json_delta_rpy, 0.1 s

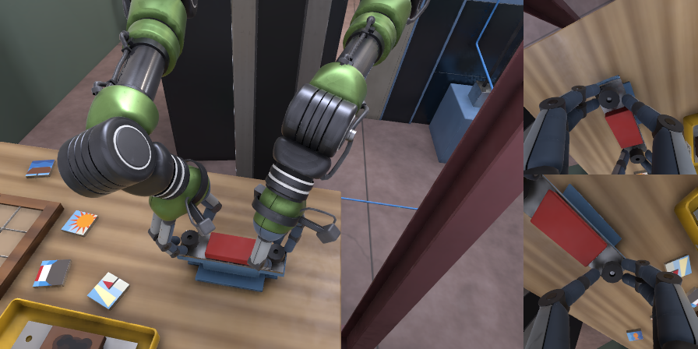R 476 -200 78, 0 0 -100, 60 -80 0, 30, tips 0 -24 145, 12 23 147, -12 23 146. L 513 -61 78, 0 0 -100, 76 -65 0, 30, tips 0 24 145, 12 -23 147, -12 -23 147. Base. Camera 788 -119 558, -68 7 -73, 7 100 4

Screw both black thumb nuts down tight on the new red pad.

{"right": {"position": {"x": 0.4, "y": 0.5, "z": 0.3}, "grip": 0.23, "thumb": {"thumb_x": 0.0, "thumb_y": 2.1, "thumb_z": 0.0}, "index": {"index_x": 0.0, "index_y": -3.1, "index_z": 0.0}, "middle": {"middle_x": 0.0, "middle_y": -1.2, "middle_z": 0.1}}, "left": {"grip": 0.23, "thumb": {"thumb_x": 0.0, "thumb_y": -1.5, "thumb_z": 0.0}, "index": {"index_x": 0.0, "index_y": 3.1, "index_z": 0.1}, "middle": {"middle_x": 0.0, "middle_y": 2.5, "middle_z": 0.1}}}
